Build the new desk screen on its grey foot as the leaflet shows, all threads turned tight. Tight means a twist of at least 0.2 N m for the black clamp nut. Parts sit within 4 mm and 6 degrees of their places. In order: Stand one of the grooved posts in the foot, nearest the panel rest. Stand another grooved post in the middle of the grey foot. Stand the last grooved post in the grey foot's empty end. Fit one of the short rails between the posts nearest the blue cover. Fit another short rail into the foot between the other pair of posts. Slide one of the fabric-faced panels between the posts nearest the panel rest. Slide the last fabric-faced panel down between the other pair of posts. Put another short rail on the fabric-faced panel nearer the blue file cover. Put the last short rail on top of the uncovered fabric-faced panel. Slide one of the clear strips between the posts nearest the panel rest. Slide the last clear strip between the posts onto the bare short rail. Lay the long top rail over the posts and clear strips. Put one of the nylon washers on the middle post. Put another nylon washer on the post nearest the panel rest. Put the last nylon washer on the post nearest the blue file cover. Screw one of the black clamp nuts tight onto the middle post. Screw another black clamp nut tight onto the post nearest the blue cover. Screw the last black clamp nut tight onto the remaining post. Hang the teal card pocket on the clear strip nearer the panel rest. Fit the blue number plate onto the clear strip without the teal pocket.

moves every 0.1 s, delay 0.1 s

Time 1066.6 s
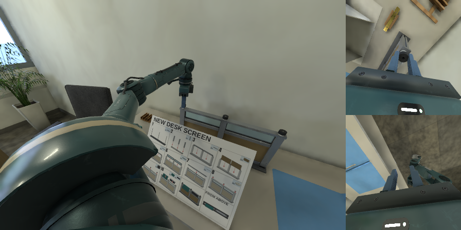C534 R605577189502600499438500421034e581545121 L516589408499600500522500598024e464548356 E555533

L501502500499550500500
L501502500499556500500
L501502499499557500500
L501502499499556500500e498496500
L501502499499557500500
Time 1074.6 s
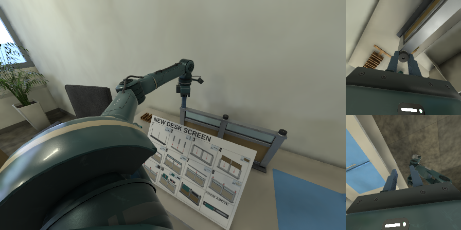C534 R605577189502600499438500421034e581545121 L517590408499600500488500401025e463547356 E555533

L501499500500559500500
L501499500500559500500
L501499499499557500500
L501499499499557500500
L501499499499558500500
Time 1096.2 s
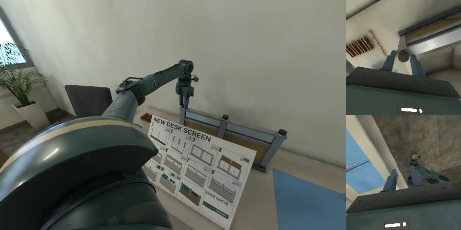C534 R605577189502600499438500421034e581545121 L516591408500600500543500410040e463548356 E555533

L495475500500502500500
L486478500500505500500
L469492502500510500500e475495497
L453509503500515500500e461499492
L443519503500518500500
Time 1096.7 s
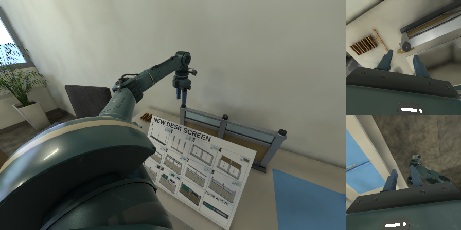C534 R605577189501600499438500421034e581544121 L507583408500600500533500406054e454545355 E555533

L440522503500520500500
L440523503500520500500
L439523504500521500500
L438523503500521500500
L439522503500520500500
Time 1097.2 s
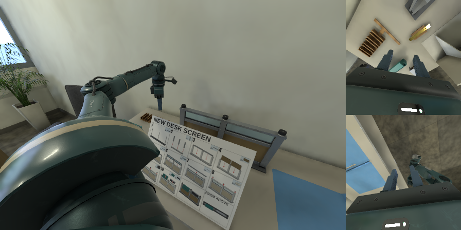C534 R605577189501600499438500421034e581545121 L480593410500600500502500400054e437546348 E555533

L440522503500520500500
L439522504500521500500
L438522504500521500500
L440524503500520500500e488499492
L452529502500516500500e496502498
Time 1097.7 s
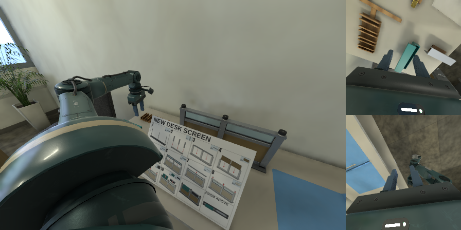C534 R605577189502600499438500421034e581545121 L448605412501600500466500406054e424542341 E555533

L467533502500511500500e501504501
L484530501500506501500
L494523501
L500512500
hold
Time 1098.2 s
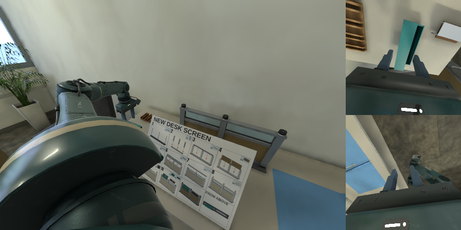C534 R605577189502600499438500421034e581544121 L433619412501600499450500414054e425544341 E555533

hold
hold
hold
L500506500
L500513500500500499500
L500516500
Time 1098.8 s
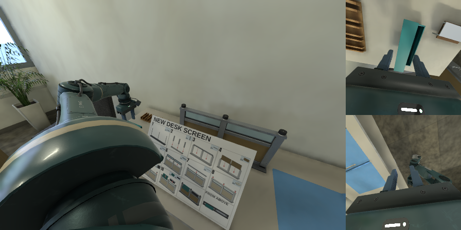C534 R605577189502600499438500421034e581545121 L433622412501600499450500413054e426544342 E555533

L500514500
L500512500
L500511500
L500507500
L500503500
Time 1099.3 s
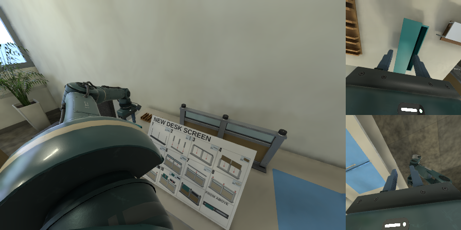C534 R605577189502600499438500421034e581544121 L433628412501600499450500413054e427546343 E555533

hold
L500500500500500500477
hold
hold
hold
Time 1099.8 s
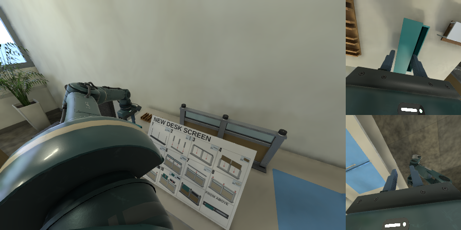C534 R605577189502600499438500421034e581544121 L433629412501600499450500413040e428546343 E555533

hold
L500500500500500500493
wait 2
L500490500
L502480500
L507467500
L516458500
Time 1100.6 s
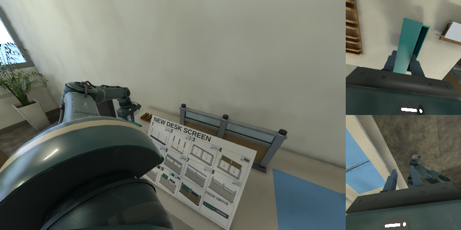C534 R605577189502600499438500421034e581544121 L433625412501600499450500413036e426545342 E555533

L528453500
L540454500
L548458500
L552460498
L554464494
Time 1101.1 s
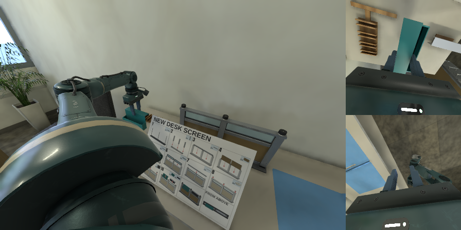C534 R605577189502600499438500421034e581544121 L452600412501600500450500413036e426543342 E555533

L555468489
L558473483
L558478479
L558483476
L558486474e521501512
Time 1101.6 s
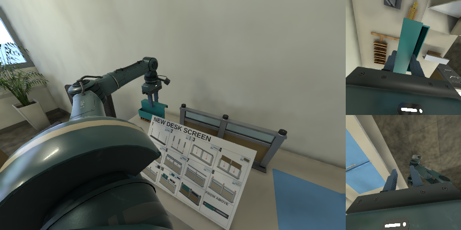C534 R605577189502600499438500421034e581544121 L478587406501600500450500413036e433544346 E555533

L558489471e523500511
Re499498499 L557491470e526500511
Re500501500 L558492469e530501512
L558492469e534502513
L558494472e540502512
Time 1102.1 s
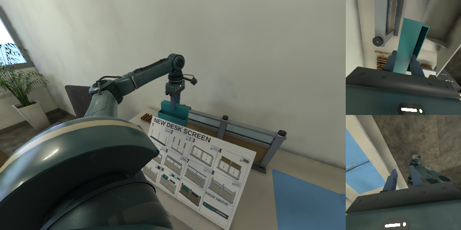C534 R605578189502600499438500421034e581545121 L508582391501600500450500413036e445546352 E555533

L559496479e546501511
L554503500e549500508
L546510519
L532516525
L518518521
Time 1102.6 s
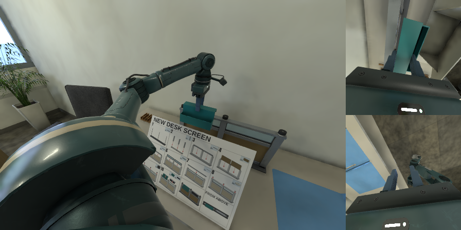C534 R605577189502600499438500421034e581545121 L536581386501600499450500413036e469546357 E555533

L507519513
L501517506
L499511501
hold
hold
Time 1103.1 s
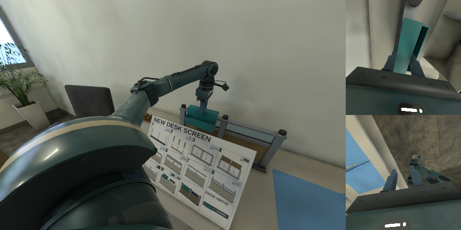C534 R605577189502600499438500421034e581545121 L541589392501600500450500413036e475549357 E555533

hold
L500501501
L501502502
L502503503
L502503504
L501504503
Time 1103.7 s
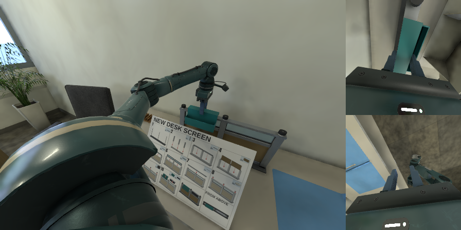C534 R605577189502600499438500421034e581545121 L541590392501600500450500413036e476549357 E555533

L501504502
L500504501
L500504500
L500505500
L500505500
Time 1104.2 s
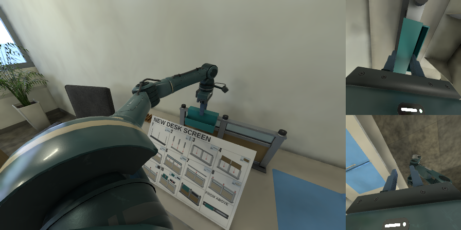C534 R605577189502600499438500421034e581545121 L542593393501600500450500413036e476550357 E555533

L500505500
L500504499
L499503499
hold
hold
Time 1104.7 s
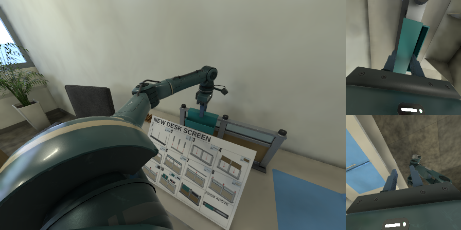C534 R605577189502600499438500421034e581545121 L542595393501600500450500413036e476551357 E555533

L500500500
hold
L500500500500500501514
hold
hold
hold
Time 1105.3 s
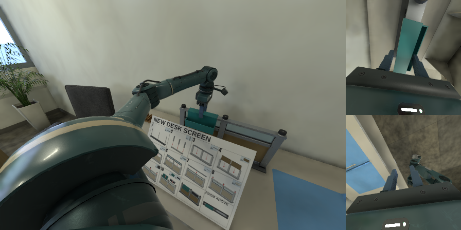C534 R605577189502600499438500421034e581545121 L541595393500600500450500413050e476551357 E555533

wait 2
L500491500500500500504
L500481500
L497473501500499500500
L490471502500496500500
L473477506500489500500
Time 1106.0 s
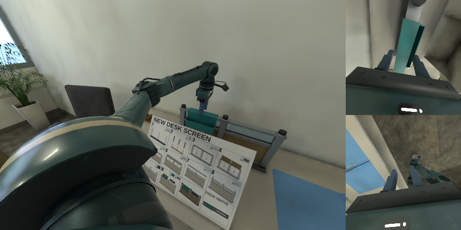C534 R605577189502600499438500421034e581545121 L541589393500600500450500413054e477548357 E555533

L457486509500482500500
L444492511500477500500
L439494511499475500500
L435496510499473500500
L435500507500473500500
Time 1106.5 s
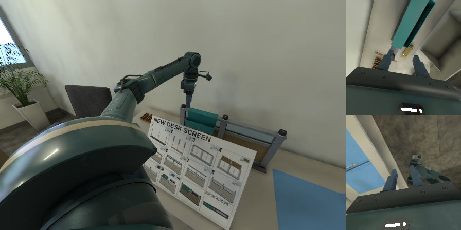C534 R605577189502600499438500421034e581545121 L519581398501600500480500402054e459546356 E555533

L437506500500474500500
L438512494500475500500
L438518488500476500500
L441522484499477500500e448490468
L445526479499479500500e453492466
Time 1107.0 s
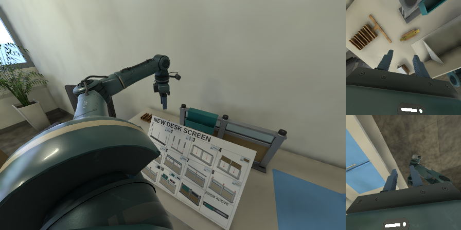C534 R605577189502600499438500421034e581545121 L486585397501600500526500404054e432544346 E555533

L448528476500480500500
L450531473500481500500
L450533472499481501500
L454534471499483500500
L455534470500483500500e476492462
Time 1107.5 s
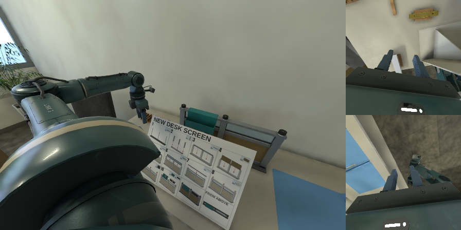C534 R605577189502600499438500421034e581545121 L458600384501600500560500420054e410538326 E555533

L454534469500483500500e478495461
L455533470500483500500e483496465
L458533472500484500500e487498470
L463530476500487500500
L477524485500492500500
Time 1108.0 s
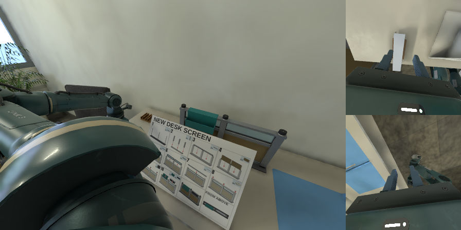C534 R605577189502600499438500421034e581545121 L433620368501600501582499443054e399536305 E555533

L489519493499496500500
L497512499
hold
L500500500
hold
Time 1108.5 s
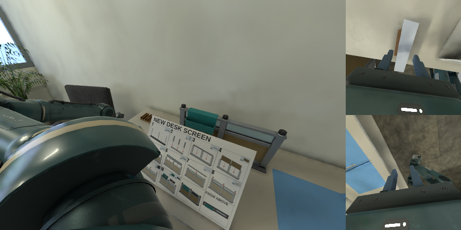C534 R605577189502600499438500421034e581545121 L429627365501600500585499448054e399536305 E555533

hold
hold
L500506500
L501512500501500501500
L501515500
L500515500
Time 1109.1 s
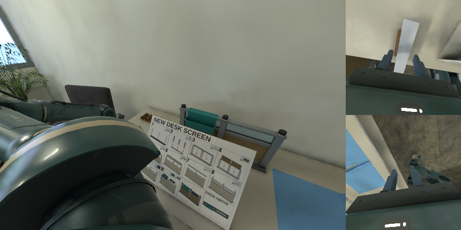C534 R605577189502600499438500421034e581545121 L429629365501600500585500448054e399537306 E555533

L500513500
L500511500
L500507500
hold
L500500500
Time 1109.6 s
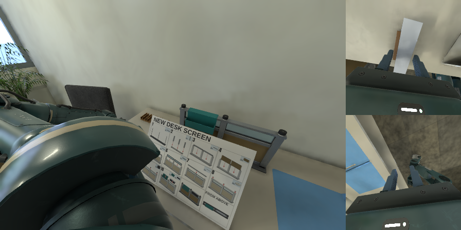C534 R605577189502600499438500421034e581545121 L429635365500600501585500448054e400538309 E555533

L499500500500500500477
hold
L500500500
hold
hold
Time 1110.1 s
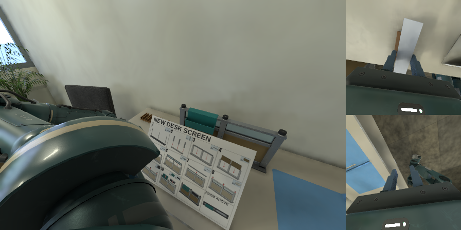C534 R605577189502600499438500421034e581545121 L429635365500600501585500448036e400538309 E555533

hold
L500500500500500500493
L500500500500500500504
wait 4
L500491500
L500480500e496496489
L500467500e495494485
L501457502500498500500e496491485
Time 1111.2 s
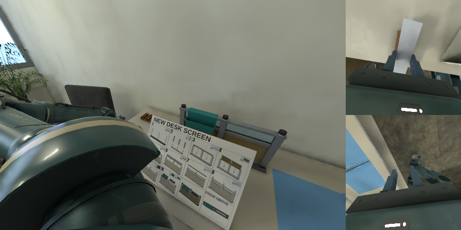C534 R605577189502600499438500421034e581545121 L429630365500600501585500448036e400537307 E555533

L505454509500494500500e499489493
L511456519500488500500e503493506
L519462533500480500500e509499524
L525468544500473500500
L528472550500469500500
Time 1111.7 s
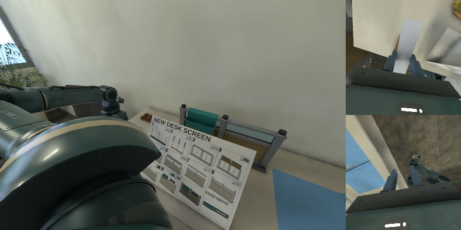C534 R605577189502600499438500421034e581545121 L436606378500600501596500473036e402534312 E555533

L530473550500468500500
L533474547500468500500
L538475542501468500500
L547476532501469500500
L554479521501471500500
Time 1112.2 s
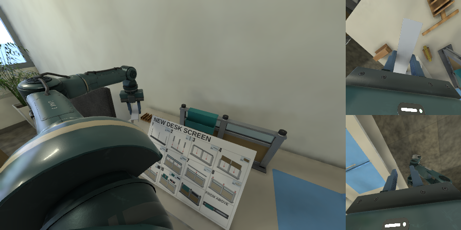C534 R605577189502600499438500421034e581545121 L452594399499600500597500525036e414537331 E555533

L558483507500475500500
L561486496500479500500
L561490486501484500500
L561493480501486499500
L558495475500489499500
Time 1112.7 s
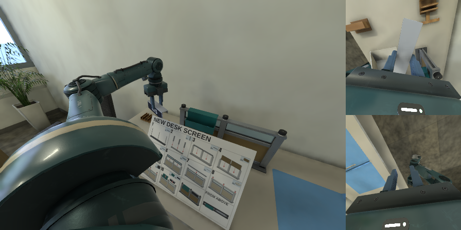C534 R605577189502600499438500421034e581545121 L486586397499600501579500561036e432544346 E555533

L557497471499491499500
L556498469500493500500
L555498468500493500500e530504514
L555499467500493500500
L555498467500494499500
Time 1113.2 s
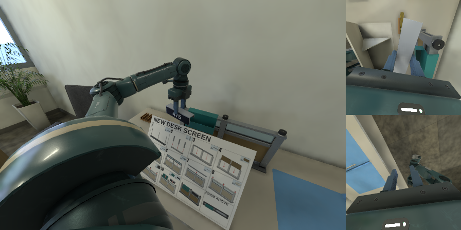C534 R605577189502600499438500421034e581545121 L512585383499600501571500571036e444547352 E555533

L556500467499494500500
L555499468499494500500
L555499467500494500500
L555498467501494499500
L555499467500493499500e550498499
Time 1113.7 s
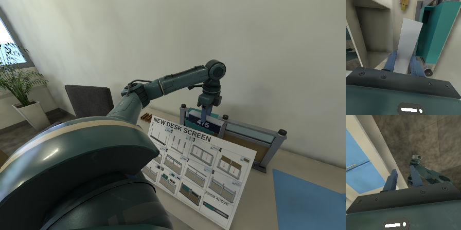C534 R605577189502600499438500421034e581545121 L541584366499600501563500578036e467551356 E555533

L555499467500493500500e552491496
L555499468500494500500e553491492
L555499470500494499500e554495488
L558498481500494499500e554493483
L556498497500495499500
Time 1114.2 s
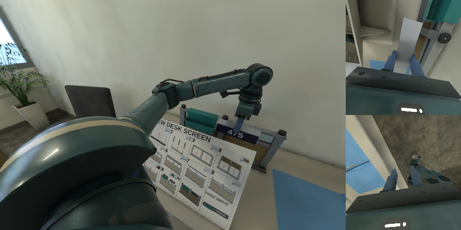C534 R605578189502600499438500421034e581544121 L570584349499600501553500585036e495548353 E555533

L547498519
L536500536
L523504538
L513510528501500500500
L506514515
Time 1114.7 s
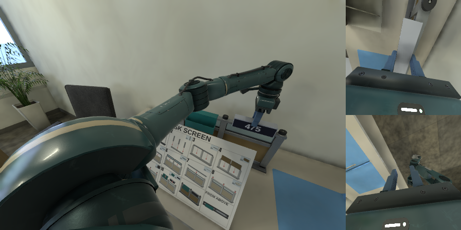C534 R605577189502600499438500421034e581545121 L589584360499600500550500587036e517543342 E555533

L501515506
L499511502
hold
hold
hold
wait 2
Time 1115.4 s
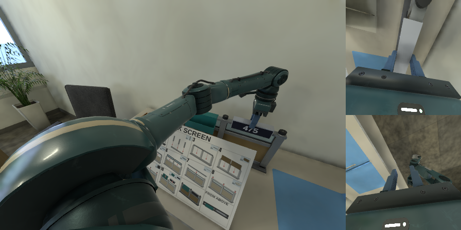C534 R605577189502600499438500421034e581545121 L590589363499600501550500586036e520545340 E555533

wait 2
L500501501
L501502503
L501503504499500500500
L502503504
L502503503
L502504502500500501500
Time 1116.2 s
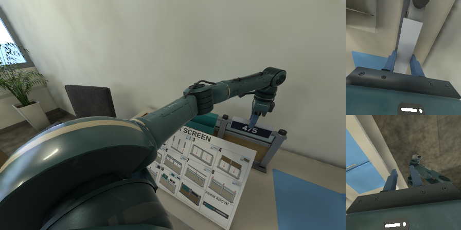C534 R605577189502600499438500421034e581545121 L591590364499600500550501587036e521545339 E555533

L501505502
L501505501
L500505500
L499505500
L499505500
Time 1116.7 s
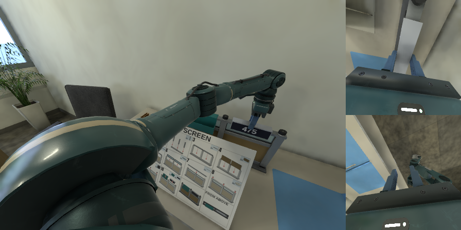C534 R605577189502600499438500421034e581545121 L591593365498600500550501586036e523546338 E555533

L500505500
L500504499
hold
hold
hold
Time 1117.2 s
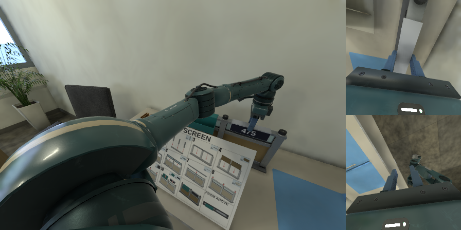C534 R605577189502600499438500421034e581545121 L591595365498600500550501587036e522547339 E555533

L500501500500500500514
hold
hold
hold
hold
